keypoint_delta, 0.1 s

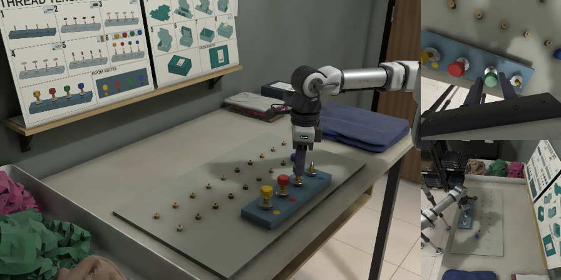R 227 506 982, -1 100 1, 16 -1 99, 36. Base. Camera 597, 0 40 92, 100 0 0

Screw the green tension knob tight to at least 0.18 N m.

R500500501503500516497501480
